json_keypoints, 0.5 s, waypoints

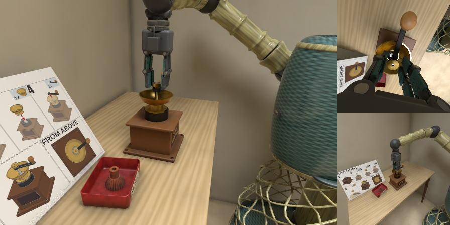R 648 159 227, 0 1 -100, -99 15 0, 36. Camera 558 778 388, 8 -92 -39, -99 -10 3
{"arm": {"points": [648.1, 158.9, 347.2, 676.1, 155.3, 227.2, 620.4, 163.6, 227.2]}}

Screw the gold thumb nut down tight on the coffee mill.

{"arm": {"points": [647.7, 159.3, 346.7, 664.4, 182.5, 226.8, 631.4, 136.8, 226.7]}}
